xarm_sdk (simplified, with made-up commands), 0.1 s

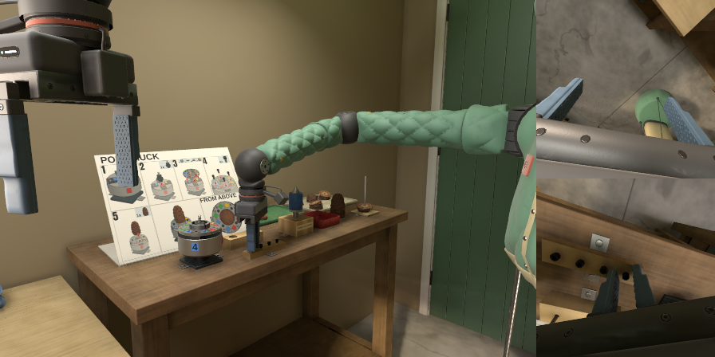R 757 -24 33, 0 0 -100, -1 100 0, 20. L 705 566 295, 0 0 -100, 0 -100 0, 110. Base. Camera 447 827 350, 30 -94 -16, -95 -30 -1
right.set_servo_cartesian([756.7, -24.2, 32.7, -179.9, 0.0, -179.3])
right.set_gripper_position(151)
left.set_servo_cartesian([705.2, 566.5, 294.5, 179.9, 0.0, 0.0])
left.set_gripper_position(850)
base.move(0.0, 0.0, 0.0)

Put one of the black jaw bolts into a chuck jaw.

right.set_servo_cartesian([756.8, -23.9, 32.4, -179.9, 0.0, -179.5])
left.set_servo_cartesian([705.1, 566.5, 294.6, 179.9, 0.1, 0.0])
